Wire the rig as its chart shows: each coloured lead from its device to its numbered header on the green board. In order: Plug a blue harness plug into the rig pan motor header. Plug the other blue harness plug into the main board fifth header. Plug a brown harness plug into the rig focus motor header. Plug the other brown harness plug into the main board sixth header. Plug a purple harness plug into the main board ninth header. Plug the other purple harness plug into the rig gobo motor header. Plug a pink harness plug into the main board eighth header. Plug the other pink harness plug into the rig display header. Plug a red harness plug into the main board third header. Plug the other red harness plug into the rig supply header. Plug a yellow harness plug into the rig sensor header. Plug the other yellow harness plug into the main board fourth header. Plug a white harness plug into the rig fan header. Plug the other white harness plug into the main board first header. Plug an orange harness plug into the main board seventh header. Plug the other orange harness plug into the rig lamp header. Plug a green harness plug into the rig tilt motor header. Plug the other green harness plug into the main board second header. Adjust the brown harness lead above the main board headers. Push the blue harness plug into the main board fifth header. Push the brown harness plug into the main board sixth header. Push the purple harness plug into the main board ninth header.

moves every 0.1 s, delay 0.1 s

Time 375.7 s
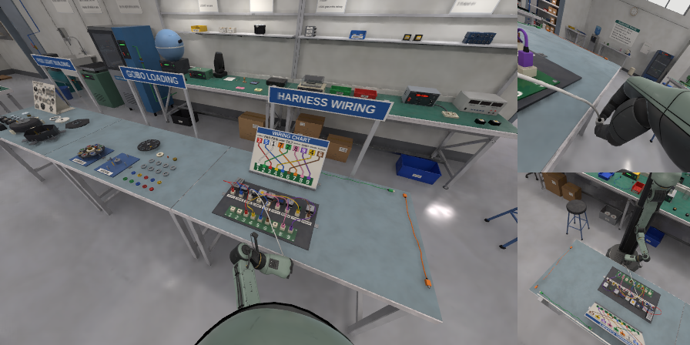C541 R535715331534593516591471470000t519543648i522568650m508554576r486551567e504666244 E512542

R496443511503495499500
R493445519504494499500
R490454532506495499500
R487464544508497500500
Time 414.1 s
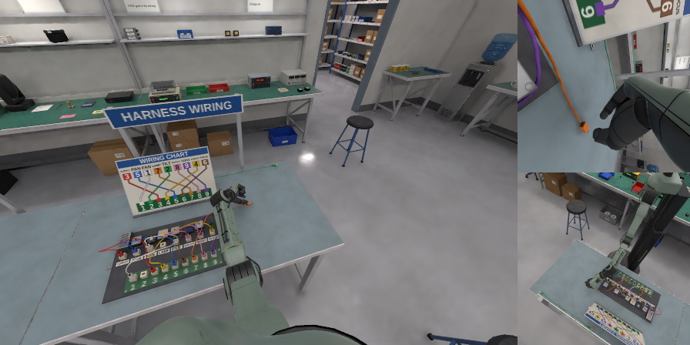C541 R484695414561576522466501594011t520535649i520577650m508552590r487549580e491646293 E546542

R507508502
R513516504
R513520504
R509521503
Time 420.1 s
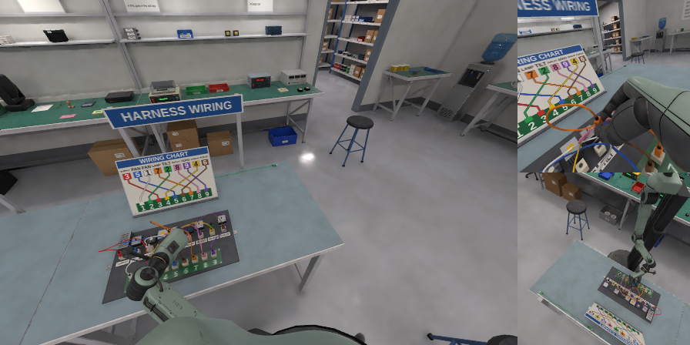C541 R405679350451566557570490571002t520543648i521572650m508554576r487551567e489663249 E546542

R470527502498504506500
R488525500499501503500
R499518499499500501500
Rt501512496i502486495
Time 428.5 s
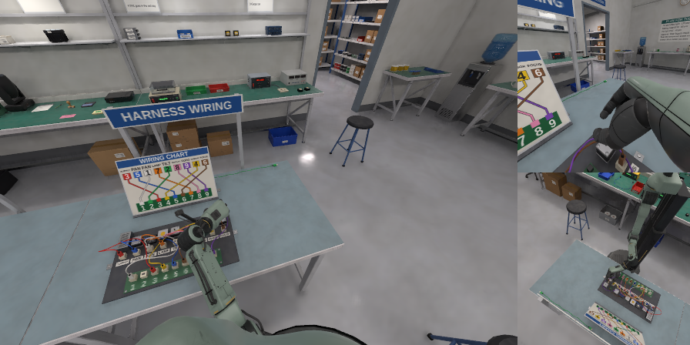C541 R453674383474576559575477562011t519535649i520578650m507553589r487549580e495662259 E546542

R509499508500501497500
hold
hold
hold
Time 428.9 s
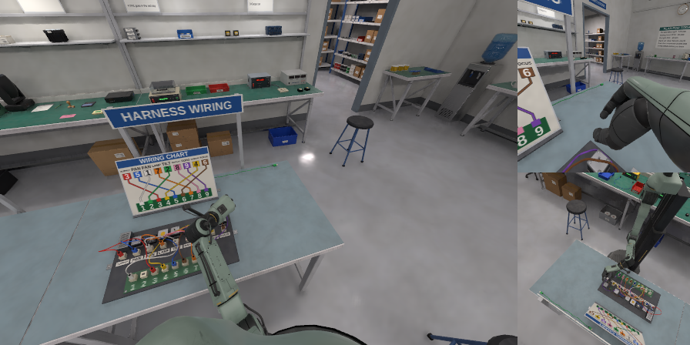C541 R458674387478578559575474562011t519535649i520578650m507553589r487549580e495661262 E546542

hold
B500500504
B500500512
B500500521
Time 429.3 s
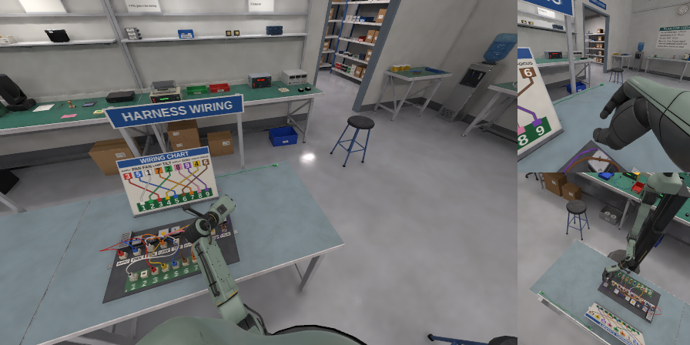C541 R458674387478578559575474561011t519535649i520578650m507553589r487549580e495661262 E546542

B500500528
B500500535
R499500499 B500500543
B500500549
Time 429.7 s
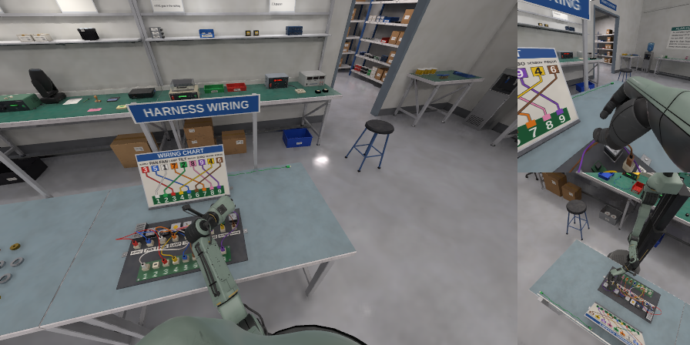C541 R458674387478578559575474561011t519535649i520578650m507553589r487549580e495661262 E546542

B500500554
B500500558
B500500562
R499500500 B500500564
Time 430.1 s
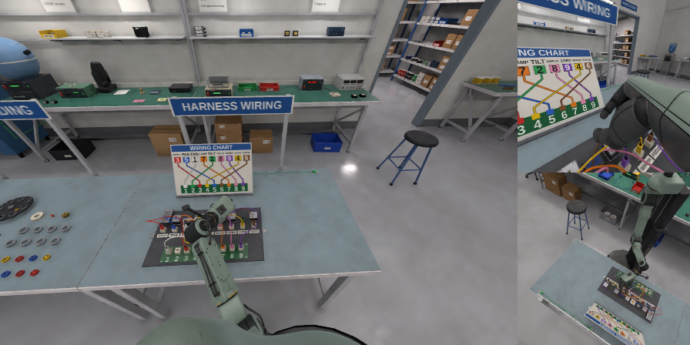C541 R458674387478578559575474561011t519535649i520578650m507553589r487549580e496661262 E546542

B500500565
B500500565
B500500564
B500500563
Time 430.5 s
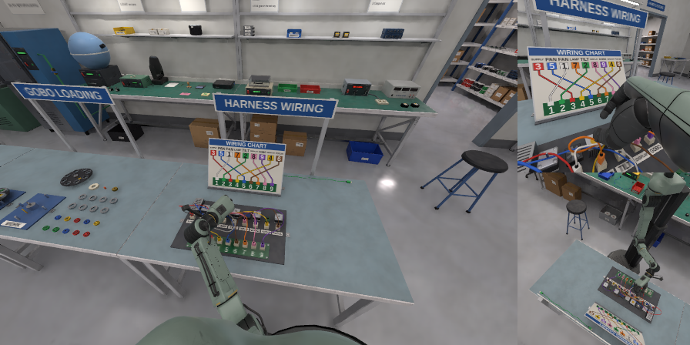C541 R457674387479578559575474561011t519535649i520578650m507553589r487549580e496661262 E546542

B500500560
B500500556
R501500500 B500500551
B500500545
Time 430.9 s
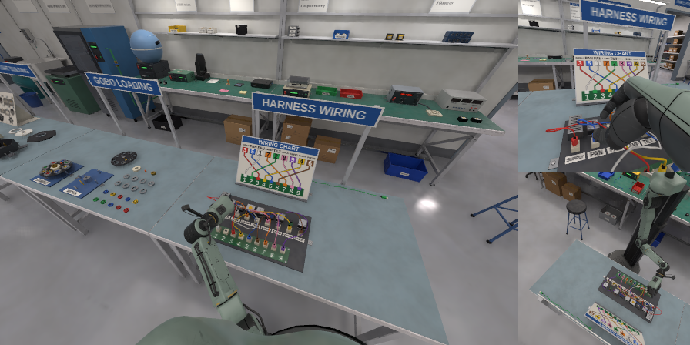C541 R457674387479578559575474561011t519535649i520578650m507553589r487549580e495661262 E546542

B500500538
B500500531
R501500500 B500500524
B500500516
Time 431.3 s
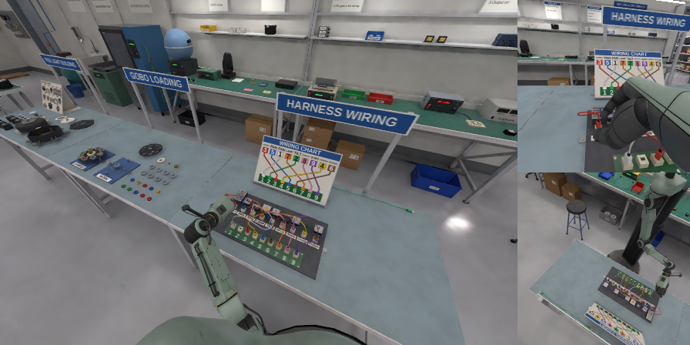C541 R458674387479578559575474561011t519535649i520578650m507553589r487549580e495661262 E546542

R502500500 B500500508
B503500502
B511500499
B521500499
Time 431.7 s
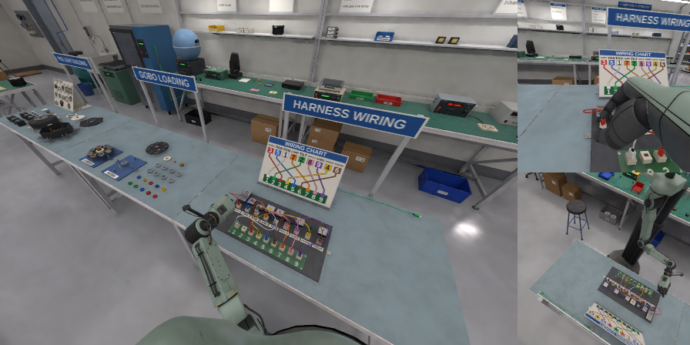C541 R458674387479578559575474561011t519535649i520578650m507553589r487549580e495661262 E546542

B530500499
B538500499
B545500499
B551500499
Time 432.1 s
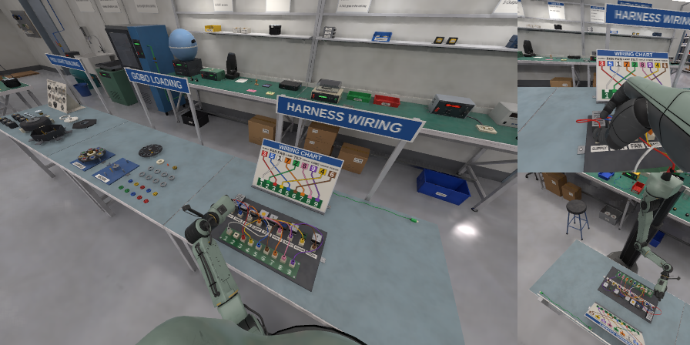C541 R458674387479578559575474561011t519535649i520578650m507553589r487549580e493661260 E546542

B556500499
B558500499
B559500499
B558500499
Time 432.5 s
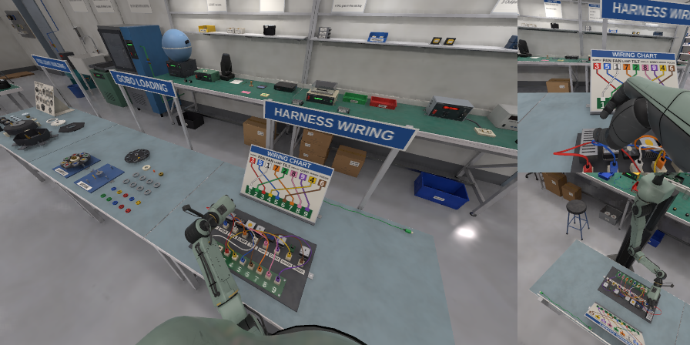C541 R458675387478578559575474561011t519535649i520578650m507553589r487549580e492661259 E546542

B556500499
B552500499
B546500499
B539500499
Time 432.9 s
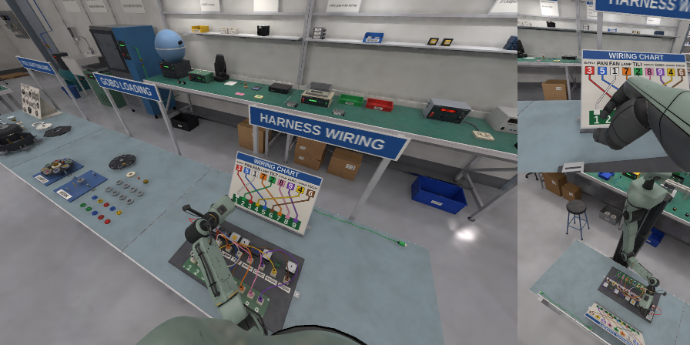C541 R458674387478578559575474561011t519535649i520578650m507553589r487549580e493661260 E546542

B530500499
B521500500
B512500500
hold
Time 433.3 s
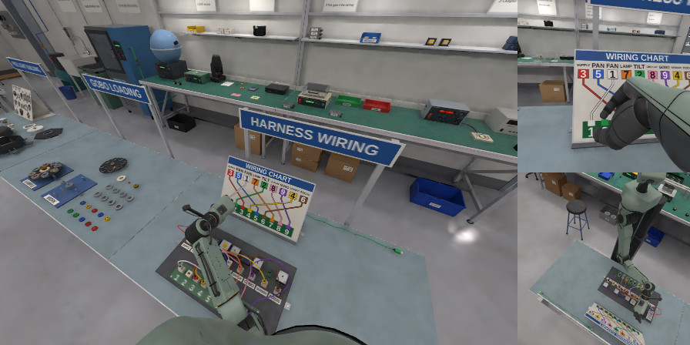C541 R458675387478578559575475561011t519535649i520578650m507553589r487549580e494661261 E546542

hold
hold
hold
hold
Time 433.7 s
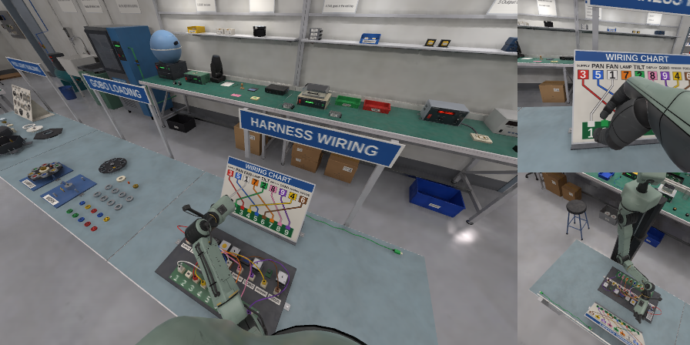C541 R458674387479578559575474561011t519535649i520578650m507553589r487549580e495661262 E546542

R512500495500499498500
R526499489500499495500
R539499483500499493500
R548499478500498491500
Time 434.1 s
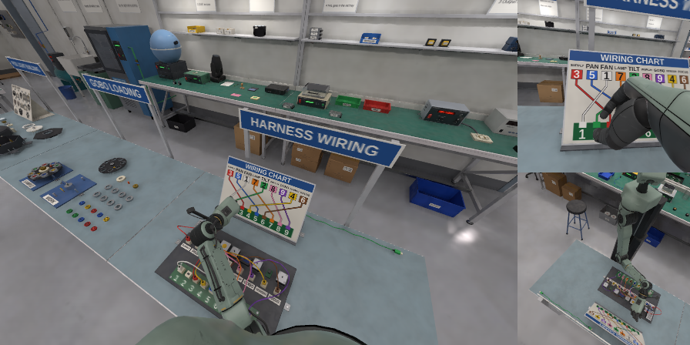C541 R466674384482579558573471562011t519535649i520578650m507553589r487549580e498663258 E546542

R554500477500499489500
R555500477499500489500
R555500477498500488500
R556500478497501487500
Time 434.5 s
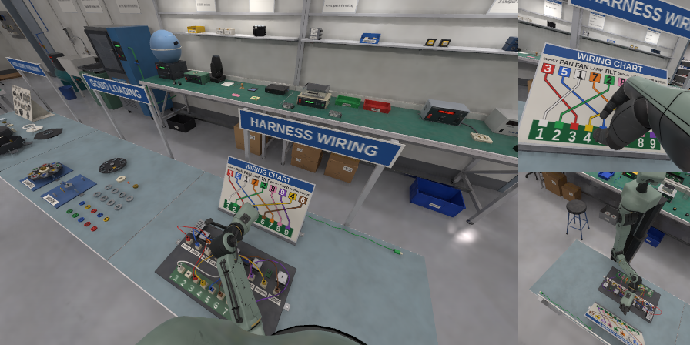C541 R490674373493582557566461564011t519535649i520578650m507553589r487549580e507666244 E546542

R556500479497502487500i501500500
R556500480496503487500
R556500481495503486500i500499500
R556500483495503486500i499500500
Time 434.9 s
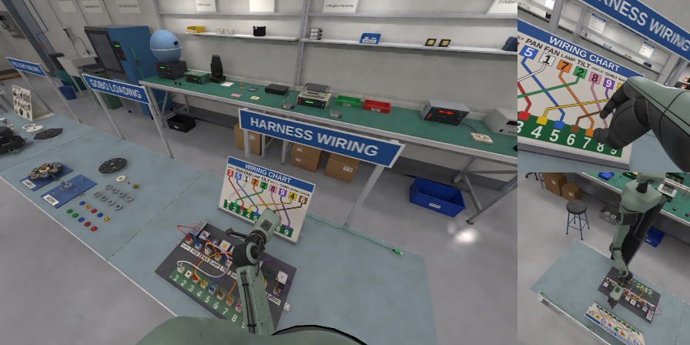C541 R515674364511585552559453566011t519535649i521578650m507553589r487549580e512666232 E546542

R557500485494504486500
R558500486493505485500
R558500487493506485500
R558501489493506486500
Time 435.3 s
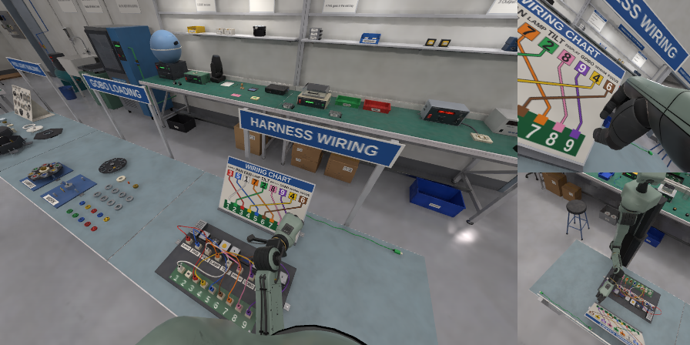C541 R542674356531585542551447568011t519535649i521578650m507553589r487549580e512666226 E546542

R558501491492506486500
R559500492491506486500
R559500494490505487500
R559501496490505488500
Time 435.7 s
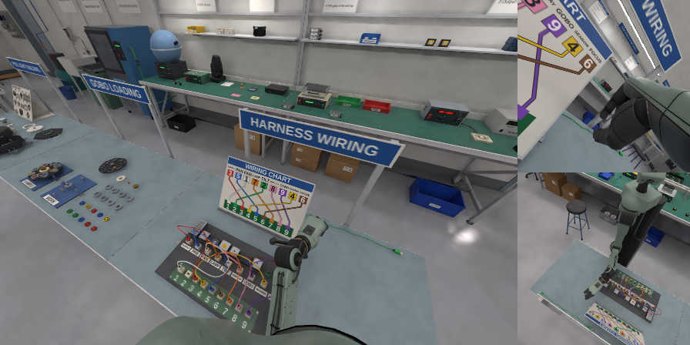C541 R569674351551581528546447571011t519535649i521578650m507553589r487549580e510666229 E546542

R560502497489505488500
R560504498488505489500
R560505499488505490500
R561507499488504490500
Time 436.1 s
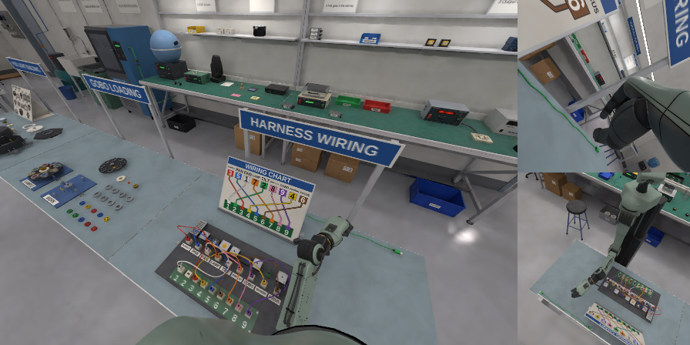C541 R596675348565575510543453577011t519535649i521578650m507553589r487549580e513666239 E546542

R561509500487503492500
R560510501486503493500
R560511502485502494500
R560512503485502496500
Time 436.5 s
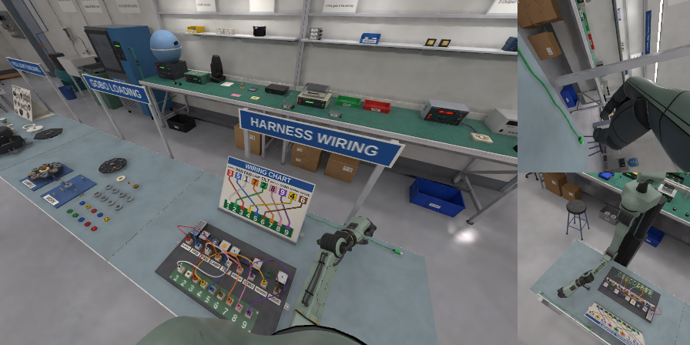C541 R623679347573568492542465584011t519535649i521578650m507553589r487549580e522664252 E546542

R560514503485501497500
R559516502485500498500
R554518502485500499500
R546520502487499500500
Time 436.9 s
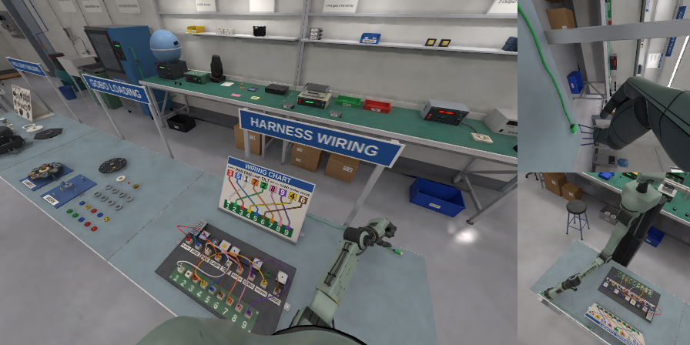C541 R649686346575561475542484589011t519535649i521578650m507553589r487549580e537658265 E546542

R529522502492499500500
R511522502497499500500
R501514502
R499505501
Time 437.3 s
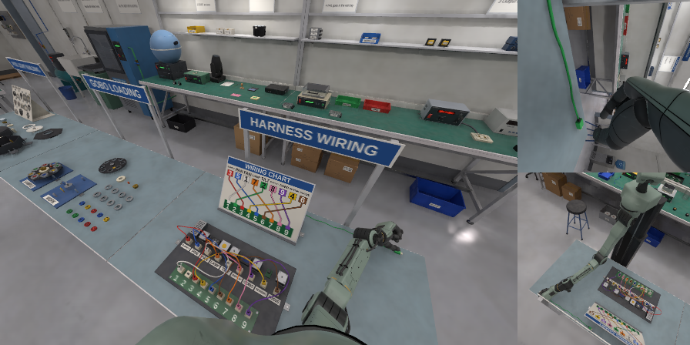C541 R660695346575558469542494591011t519535649i521578650m507553589r487549580e547652273 E546542

R499501501
hold
R500501501
R506506499500502499500
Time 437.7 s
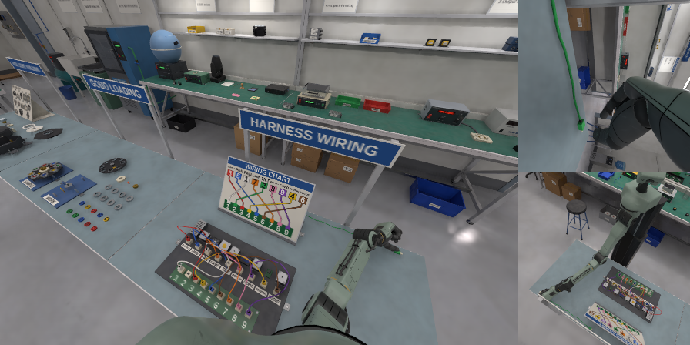C541 R659696346576558470542493591011t519535649i521578650m507553589r487549580e547652273 E546542

R513513497499504497500
R515519497498505496500
R512522498498504496500
R507520499499502498500
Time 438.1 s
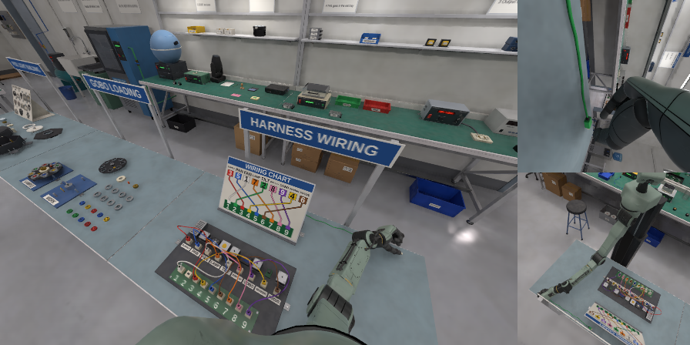C541 R665702345576554464547493588011t519535649i521578650m507553589r487549580e551649276 E546542

R502515499500501499500
R500508500
hold
hold
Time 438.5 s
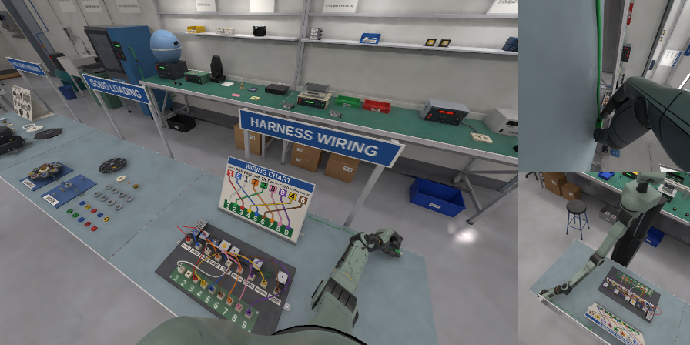C541 R666707345576553463548493587011t518535649i521578650m507553589r487549580e554646280 E546542

R500501500t502501500i500498500
Rt502505500i501495500
Ri501494500
Rt502506500i501494500
Rt501506500i500494500
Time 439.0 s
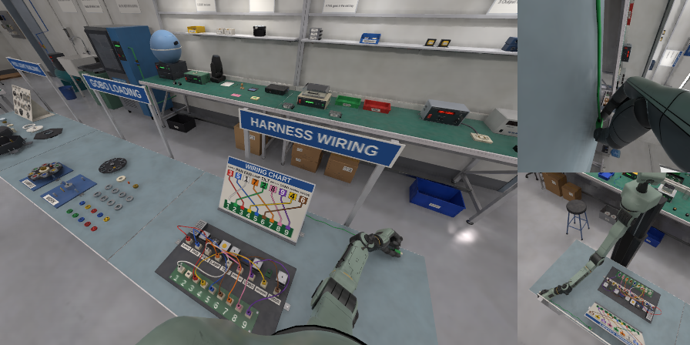C541 R666708345576553463548493588007t518537649i522573650m507553589r487549580e554646280 E546542

Rt501506500i500494500
Rt501503499i500496499
Rt503509497i502492497m501500498r500500498
Rt503514495i502486494m501500496r500500496
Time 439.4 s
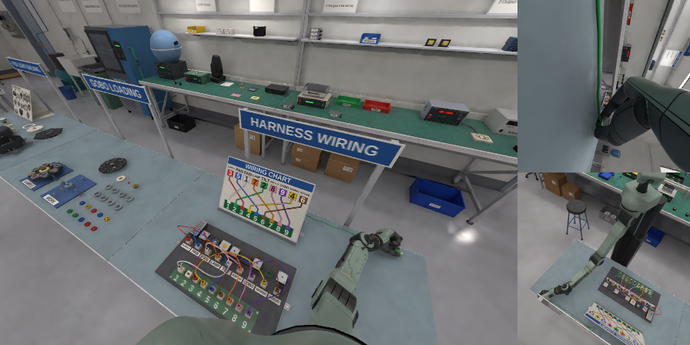C541 R666708345576553463548493588004t518539649i521570651m507553589r487549580e554646280 E546542

Rt503516495i503484494
Rt502514496i502486495m500500496r500500496
Ri503485495m500500496r500500497
Ri502486495m500500496r500500497
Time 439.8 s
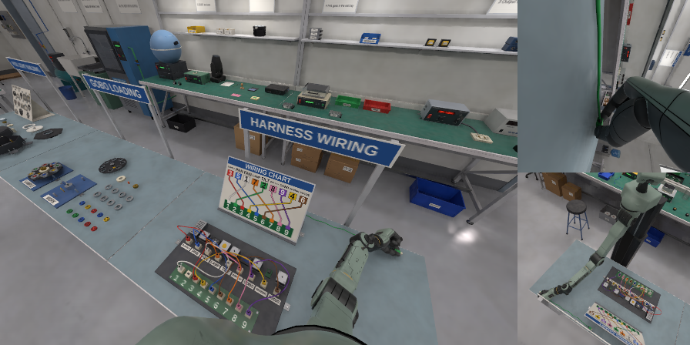C541 R666708345576553463548493588002t518540648i521570650m508553585r487549576e554646280 E546542

Rm500500496r500501497
Rt503514496m500500496r500501497
Rr500501497
Rt503515496i503485495m500500497r500501497
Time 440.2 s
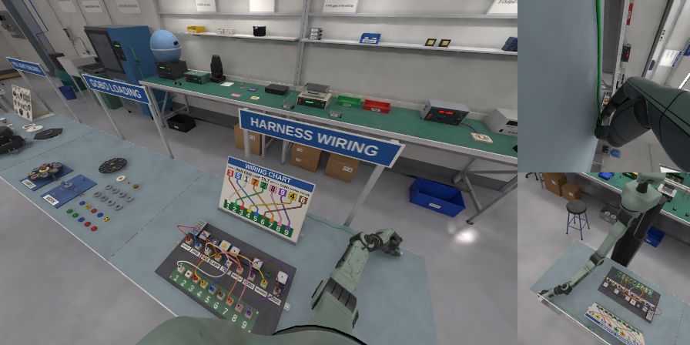C541 R666708345576553463548493588002t518540648i521570650m508553579r487550571e554646280 E546542

Rm500501497r500501497
Rt503515495r500501498
hold
hold
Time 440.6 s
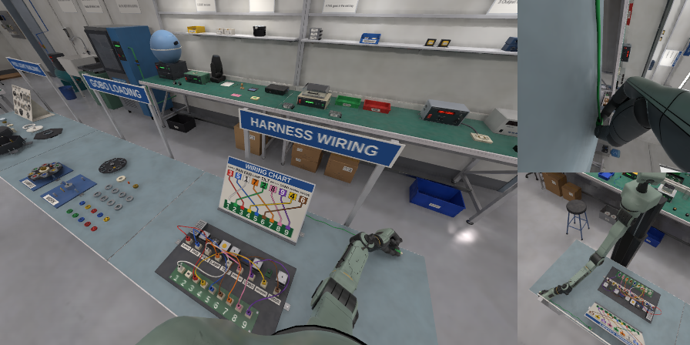C541 R666707345576553463548493588002t518541648i522570650m508554576r487551568e554646280 E546542

R500493500
R501485497
R505481488501501500500t502510497i501489496r500501499
R508483477501502499500t502508498i501490497
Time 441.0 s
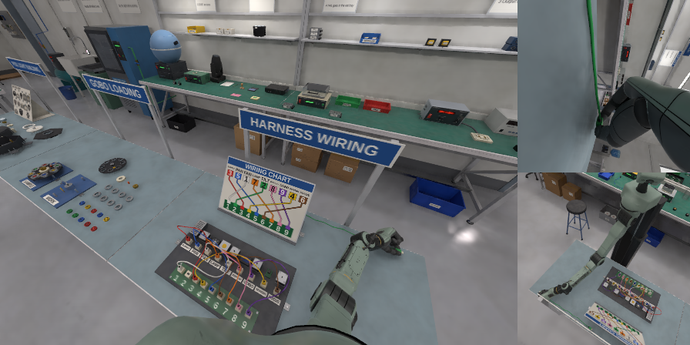C541 R666704344576553463548493588002t518541648i523570650m508554576r487551568e553647278 E546542

R512485468501504499500t502507498i500492497
R513486461502507500500
R511481456505513502500t502509498i501491497r500500501
R507476452508519505500t502511497i502489497
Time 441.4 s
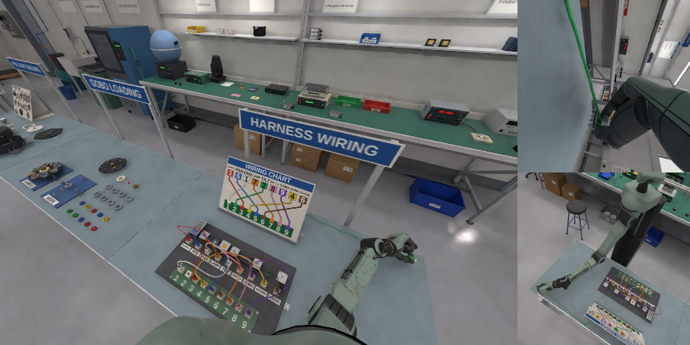C541 R671697328573555458555490583003t519540648i521570650m508554576r487552567e550653268 E546542

R502474454511523508500t502513497i502488496
R498474459513525509500t502514496i502486495
R497476466511525509500t502516496i502485495
R498479472510522508500
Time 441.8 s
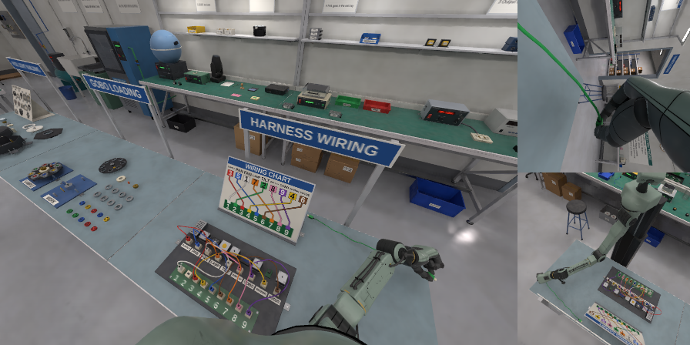C541 R671687310553568450578485561003t519540649i522569650m508554576r486552568e550654265 E546542

R498482476508519507500
R498485480507516507500
R499489484505513506500
R499492488504510504500
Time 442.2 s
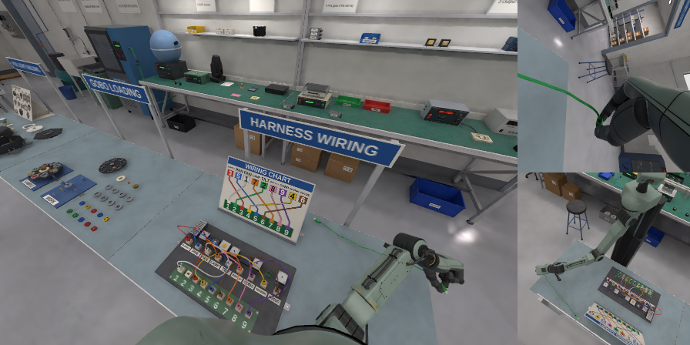C541 R668680299530580448593488535002t518541649i521570650m508554576r486552568e555651266 E546542

R499495494t502512496i502486495
R500498499500502501500t502507498i502491497r500500499
Rt502506498i501492498
Ri501493498m500500501r500499500
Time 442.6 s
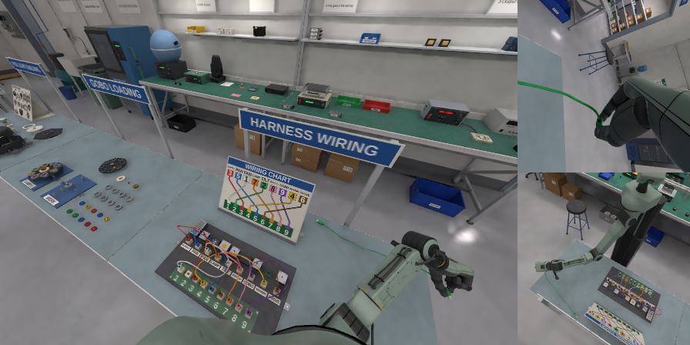C541 R668678296522583449596491526003t518540649i521570650m508554576r486552568e557650266 E546542

R500500500
hold
hold
hold
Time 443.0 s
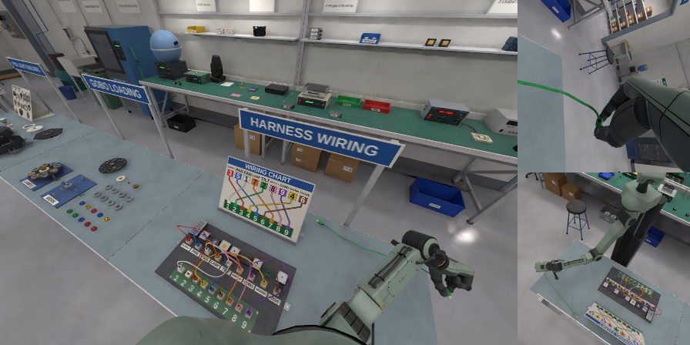C541 R668678296521583449596491526004t519539649i521570650m508554576r487551567e557650267 E546542

hold
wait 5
B497500500
B490500500
B482500500
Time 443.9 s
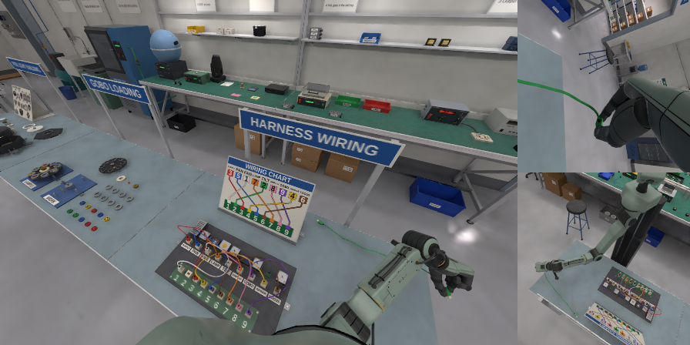C541 R667678296521583449596491526004t519539649i521570650m508554576r487551567e557650266 E546542

B473500500
B466500500
B459500500
B453500500
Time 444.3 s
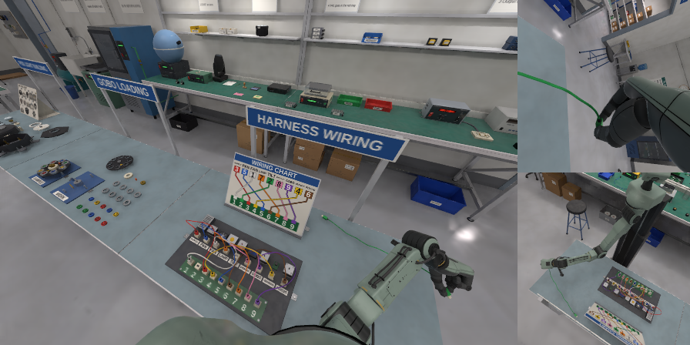C541 R668678296521583449596491526004t519539649i521570650m508554576r487551567e559650268 E546542

B448500500
B444500500
Rt500508498r500500501 B441500500
B439500500
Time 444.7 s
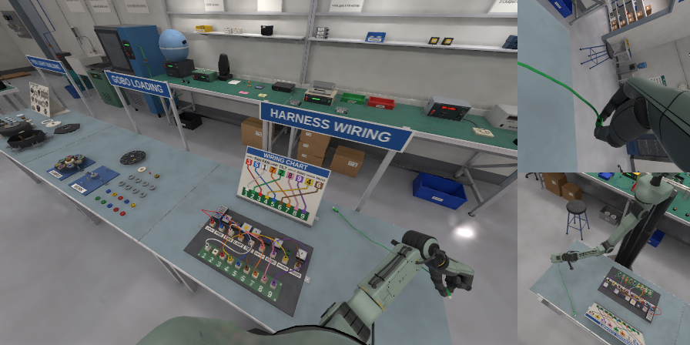C541 R668678296521583449596491526004t519539649i521570650m508554576r487551567e560650269 E546542

B439500501
B439500501
B441500500
B443500500
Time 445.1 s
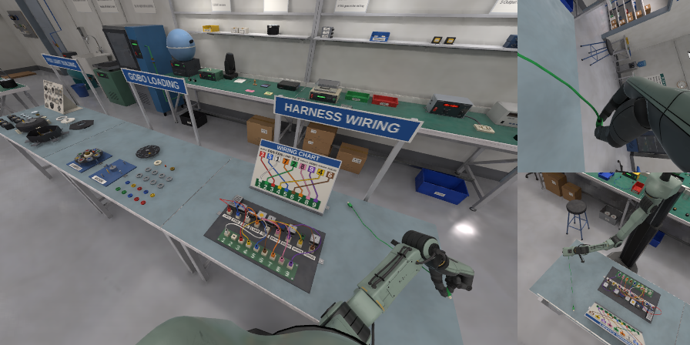C541 R668678296522583449596491526003t518539649i521570650m508554576r486551568e560650269 E546542

B447500500
B452500500
B458500500
B465500500
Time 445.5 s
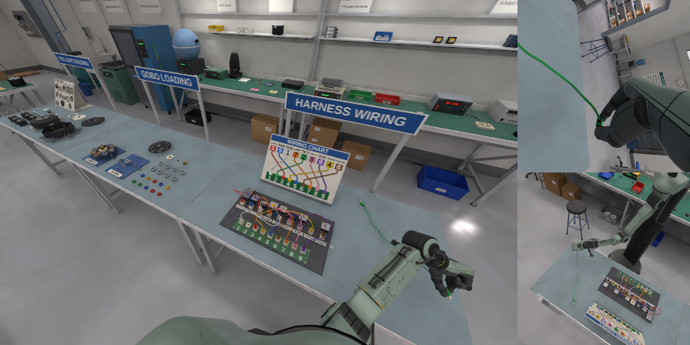C541 R668678296522583449596491526003t518539649i521570650m508554576r486551568e558650267 E546542

B473500500
B480500500
B488500500
hold
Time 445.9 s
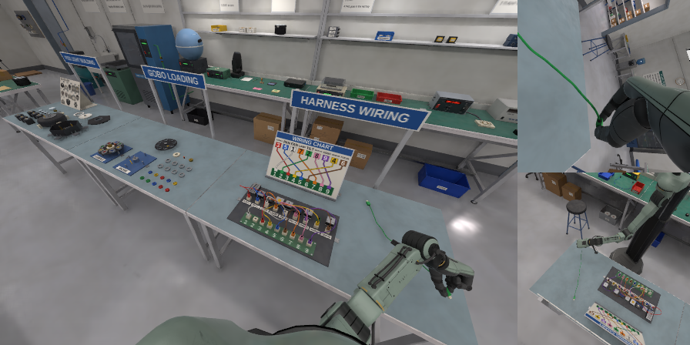C541 R668678296522583449596491526003t518539649i521570650m508554576r486551568e558650267 E546542

hold
hold
hold
hold
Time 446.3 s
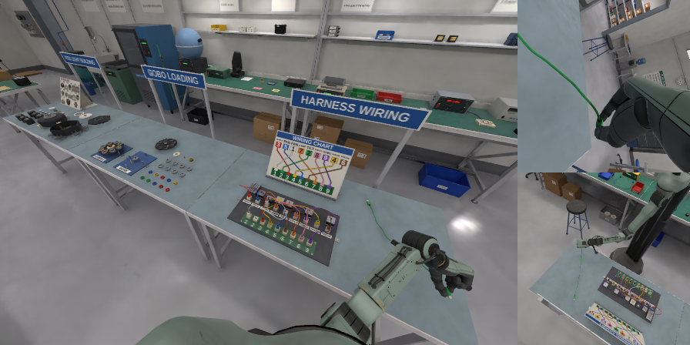C541 R667678296521583449596491526003t518539649i521570650m508554576r486551568e557650266 E546542

hold
hold
hold
hold
